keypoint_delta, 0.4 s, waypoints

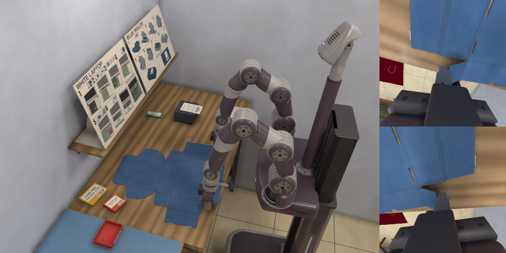R 202 1327 1461, 1 100 0, 19 0 98, 0. L 136 1327 1107, 0 100 -1, 18 0 98, 0. Base. Camera 2174, 3 62 78, 100 -4 0

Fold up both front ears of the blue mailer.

R494478469499501499499501499 L505478531501500506498500498 B500500500
